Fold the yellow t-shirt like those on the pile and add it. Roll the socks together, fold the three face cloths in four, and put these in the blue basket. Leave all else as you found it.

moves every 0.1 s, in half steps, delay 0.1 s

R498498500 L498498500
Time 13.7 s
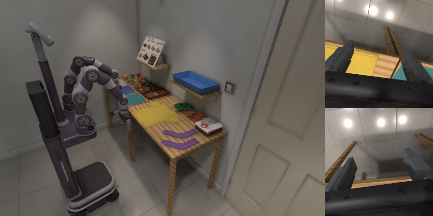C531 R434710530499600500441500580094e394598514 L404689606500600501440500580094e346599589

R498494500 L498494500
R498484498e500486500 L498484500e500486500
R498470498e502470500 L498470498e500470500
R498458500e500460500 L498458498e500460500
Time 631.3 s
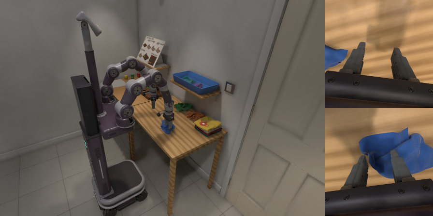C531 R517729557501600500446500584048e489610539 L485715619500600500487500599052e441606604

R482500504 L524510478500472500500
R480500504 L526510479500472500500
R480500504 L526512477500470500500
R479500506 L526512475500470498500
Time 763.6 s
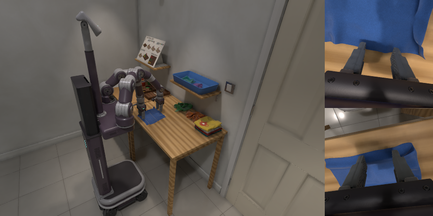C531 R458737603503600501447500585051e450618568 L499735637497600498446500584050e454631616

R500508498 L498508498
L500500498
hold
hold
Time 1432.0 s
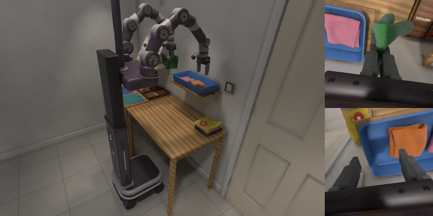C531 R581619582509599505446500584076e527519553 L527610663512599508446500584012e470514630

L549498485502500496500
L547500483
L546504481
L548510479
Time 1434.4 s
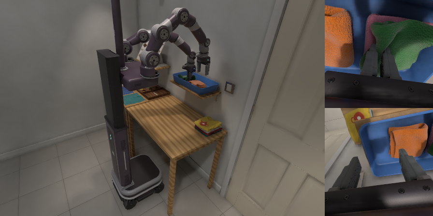C531 R581619582509599505446500584076e527518553 L566648633502599516446488583012e505554617

hold
hold
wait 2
L496500500
L496500502
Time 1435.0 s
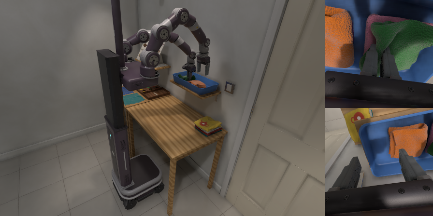C531 R581619582509599505446500584076e527518553 L565648634502599516445488583012e506555617

hold
hold
hold
L498498498500500498510
L500496496498502498515
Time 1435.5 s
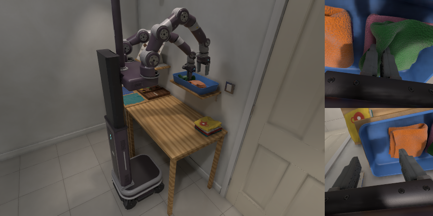C531 R581619582509599505446500584076e527518553 L565648634502599516445488583012e506555617

L499496494498502498500
L501496494496500496508
L501496492496500496500
L501494494496500496500
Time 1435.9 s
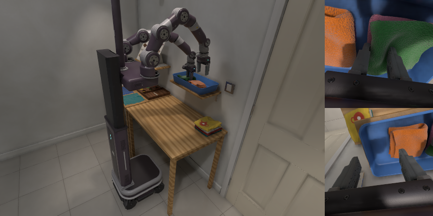C531 R581619582509599505446500584076e527518553 L566648633504599514446491584035e505554617

L501492494
L500490496496500498500
L500484496496502496500
L500480496496500496503
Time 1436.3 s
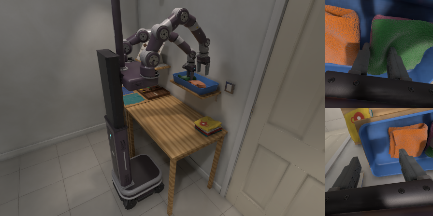C531 R581619582509599505446500584076e527518553 L567647631506599511446494584035e505553617

L499472494496500498500
L499464492496500498500
L497454494496500496500
L492450497496500496503
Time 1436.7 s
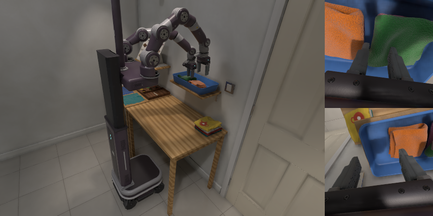C531 R581619582509599505446500584076e527518553 L568641630508599508446498584038e504549617

L484458504
L475470511500500500510
L460468524
L445458534500500502510
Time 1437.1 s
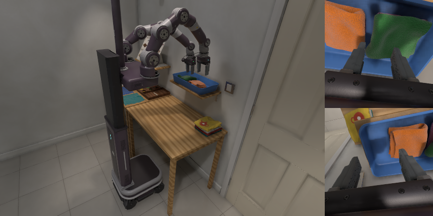C531 R581619582509599505446500584076e527518553 L565632631509599506446500584051e500541618

L438458540
L438464544500500500510
L438470546
L437474551500500502510
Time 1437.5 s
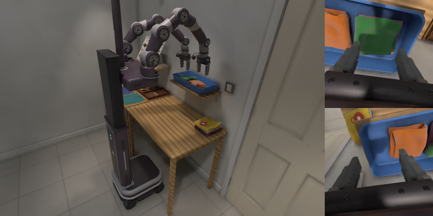C531 R581619582509599505446500584076e527518553 L553624639510599506446500584071e491529622

L437476553
L439480552500500502503
L452488543
L467494529
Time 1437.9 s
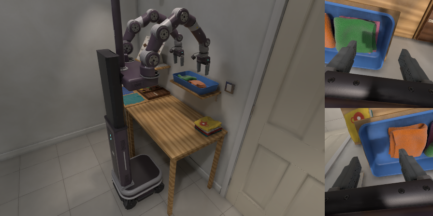C531 R581619582509599505446500584076e527518553 L540620650510599506447500585084e482522627

L483496514
hold
hold
hold
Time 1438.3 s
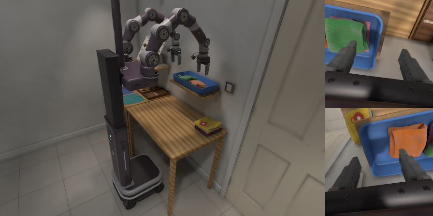C531 R581618582509599505446500584076e527518553 L536619654509599506447500585084e479521628

L507500493500500500496
L519504486500500500486
L534508479
L547512471500500500490
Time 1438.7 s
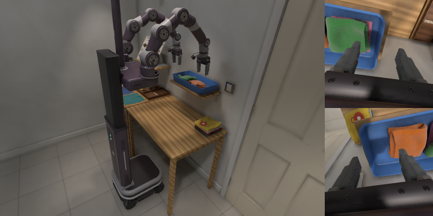C531 R581618582509599505446500584076e527518553 L538619652509599506446500584070e481522628

L555518466
L553522467500500498491
L549526467498500498500
L547530467498500500492
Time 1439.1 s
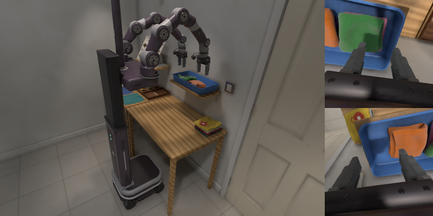C531 R582619582509599505446500584076e527518553 L550623646508599506446499584051e489529626

L545536469
L543540472500500500495
L532548475498500500500
L518552480498500500500
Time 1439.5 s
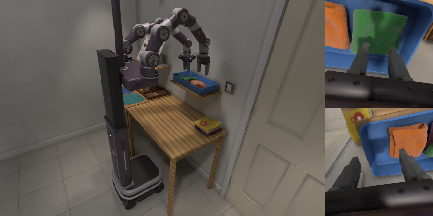C531 R581618582509599505446500584076e527518553 L560631639507600505446499584038e498539623

L507544487498500500500
L499532494498500500500
L499526494498500500500
L501528492498500502500
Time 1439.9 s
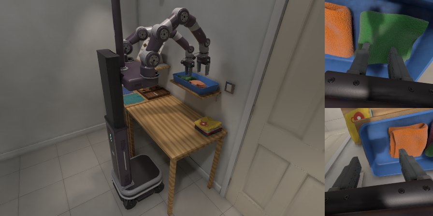C531 R582619582509599505446500584076e527518553 L564641636505600504446500584038e502547622

L503526492
L503522492
L503514492
L503506492500500498497
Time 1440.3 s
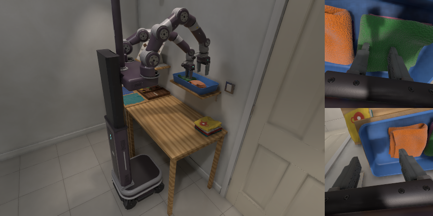C531 R581619582509599505446500584076e527518553 L565647634504600503446500584038e504553622

L499502494
L498500496
L498492498
L498484498
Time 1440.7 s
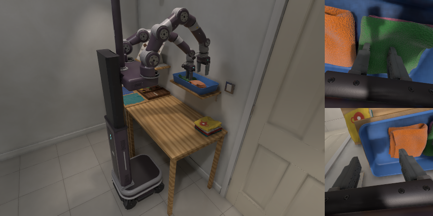C531 R581618582509599505446500584076e527518553 L565648633505600503446500584035e505554621

L496474498
L494464501502500498506
L492450503504500496500
L486444503502500496506
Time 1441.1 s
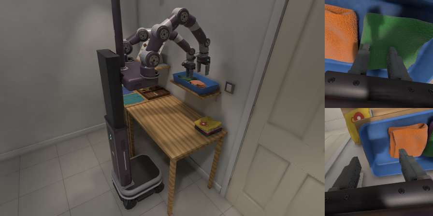C531 R582619582509599505446500584076e527518553 L565643633506600503446500584041e503550621

L481454508502500498500
L475466513502500500515
L460458522
L445448534500500498514
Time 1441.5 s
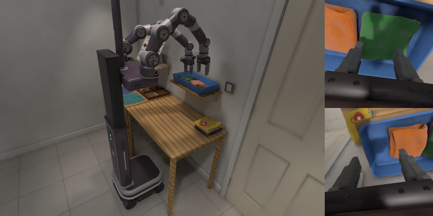C531 R581618582509599505446500584076e527518553 L562633634508600505446500584062e499541620

L434450541
L430456543500500500513
L428464547
L431470549500500502505
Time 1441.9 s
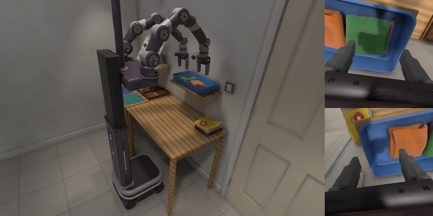C531 R581618582509599505446500584076e527518553 L549623642510599505446501584089e488528624

L446480540
L462490526
L479496512
hold
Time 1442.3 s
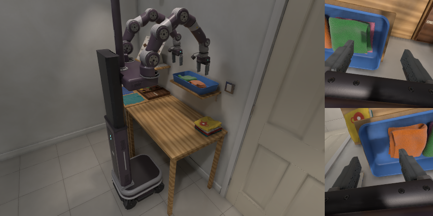C531 R581618582509599505446500584076e527518553 L538619651509599505446501584094e480521627

hold
hold
hold
B494500500
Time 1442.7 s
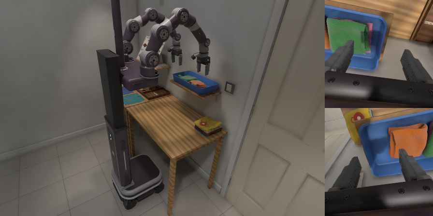C531 R581619582509599505446500584076e527518553 L537619651509599505446500584094e480521627

B484501500
L492496497 B473502500
B463503500
B453503501
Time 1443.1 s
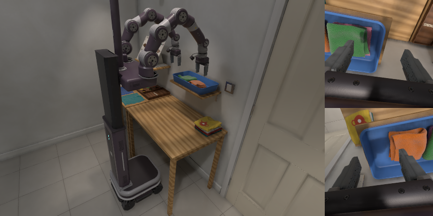C531 R577619579508600505446500584076e521518550 L533620649508600505446500584094e474521624

B445504501
B440504501
B437504501
B434505501
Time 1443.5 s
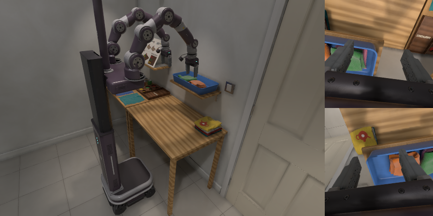C531 R555618568509599505446500584076e501518539 L511619637509599505446500584094e453521613

B435505500
B438504500
B442504501
B447504501
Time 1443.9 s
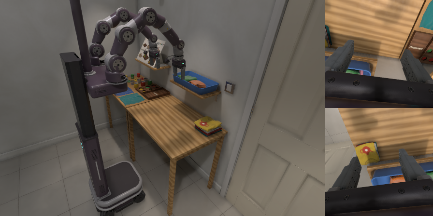C531 R530618555509599505446500584076e477518526 L486619624509599505446500584094e429521600

B455503501
B465502500
B476502500
B487501500
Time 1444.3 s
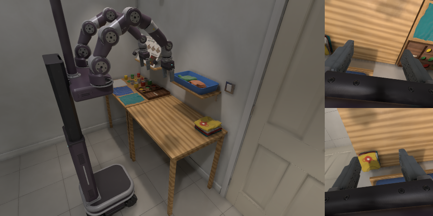C531 R512618545509599506446500584076e460519516 L468619614509599505446500584094e412521590

hold
hold
hold
hold
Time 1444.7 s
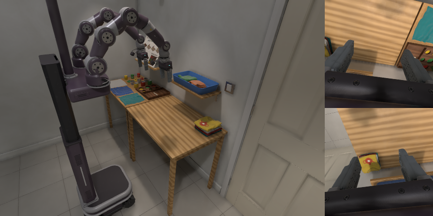C531 R510618544509599505446500584076e457519515 L466619613509599505446500584094e409521589

hold
hold
hold
hold
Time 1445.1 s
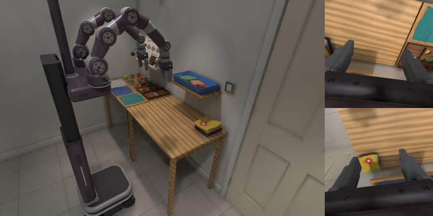C531 R510618544509599505446500584076e456518514 L465619613509599505446500584094e408521589

hold
hold
hold
hold
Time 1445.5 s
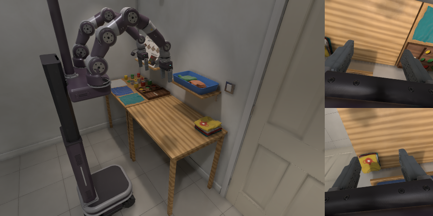C531 R511619544509599505446500584076e457519515 L466619613509599505446500584094e409521589

hold
hold
hold
hold
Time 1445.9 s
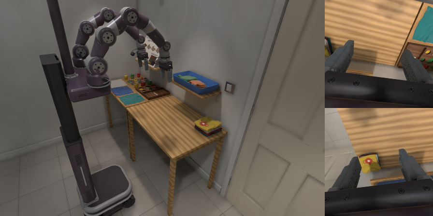C531 R510618544509599505446500584076e456518515 L465619613509599505446500584094e409521589

hold
hold
hold
hold
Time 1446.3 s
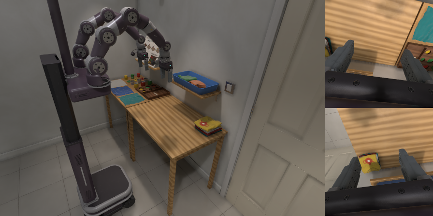C531 R510619544509599505446500584076e457518515 L466619613509599505446500584094e409521589

hold
hold
hold
hold
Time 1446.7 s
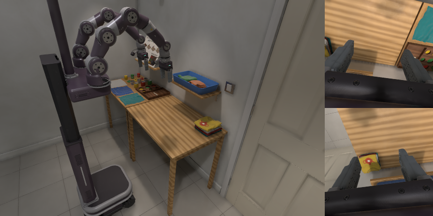C531 R510618544509599505446500584076e456518515 L466619613509599505446500584094e409521589

done
